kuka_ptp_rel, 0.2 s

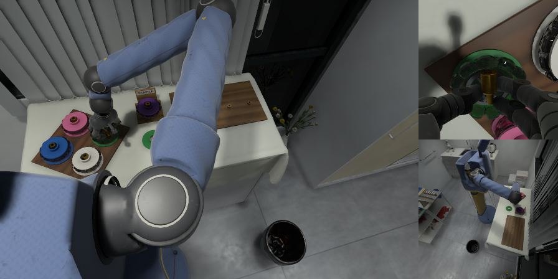R joints 95 22 -119 123 -52 -22 63, 598 39 964, 18 22 -96, -51 85 10, 15, tips 0 -19 176, 15 20 178, -15 17 178. Torso joints 857. Base. Camera -48 -267 1908, 50 -14 -86, -16 -99 7

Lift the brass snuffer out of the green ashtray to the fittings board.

PTP_REL {A1 1.73, A2 -0.08, A3 0.17, A4 0.90, A5 -0.35, A6 1.19, A7 1.26}
GRIP(0.4)
SET_torso({t1 -6.4})
